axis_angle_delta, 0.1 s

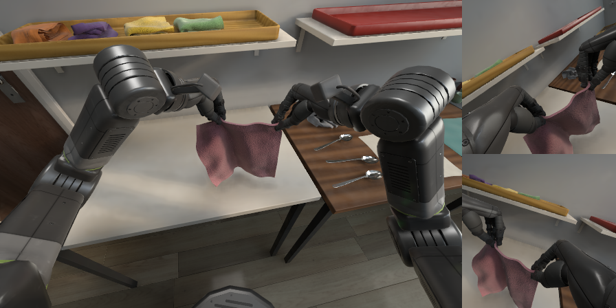R 472 -46 275, 16 45 -88, 93 22 29, 0, tips 17 38 126, 23 51 126, 9 51 127, -12 47 122, -28 49 109. L 474 95 276, 24 -27 -93, -94 17 -29, 0, tips 14 -41 125, 20 -52 126, 5 -51 126, -12 -47 122, -28 -49 110. Base. Head 8 42. Camera 117 14 543, 67 10 -73, 14 -99 -1

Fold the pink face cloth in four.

right position: 0.3 0.0 -0.1; rotation: -0.30 0.95 0.05 0.4; thumb: 0.2 3.5 -1.7; index: -0.4 -1.8 -0.8; middle: -0.3 -1.2 -0.7; ring: 0.0 0.0 0.0; little: 0.0 0.0 0.0
left position: 0.2 0.0 -0.1; rotation: -0.09 0.98 0.17 0.2; thumb: 0.5 -3.3 -1.6; index: -0.1 2.0 -0.9; middle: 0.0 0.9 -0.5; ring: 0.0 0.0 0.0; little: 0.0 0.0 0.0
base: -2.4 0.9 0.0
head: 0.1 -0.1
